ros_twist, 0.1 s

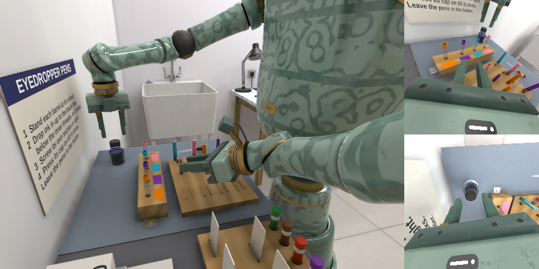R 560 -183 110, 0 0 -100, -98 -18 0, 46. L 370 47 100, 71 -61 -34, -65 -76 1, 24. Base. Camera 451 496 367, -23 -89 -39, -97 25 0

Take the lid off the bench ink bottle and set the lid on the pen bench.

right_twist: {linear: {x: 0.000, y: 0.000, z: 0.000}, angular: {x: 0.00, y: 0.00, z: 0.00}}
right_gripper: {position: 0.046}
left_twist: {linear: {x: 0.000, y: 0.000, z: 0.000}, angular: {x: 0.00, y: 0.00, z: 0.00}}
left_gripper: {position: 0.024}
cmd_vel: {linear: {x: 0.000, y: 0.000}, angular: {z: 0.00}}
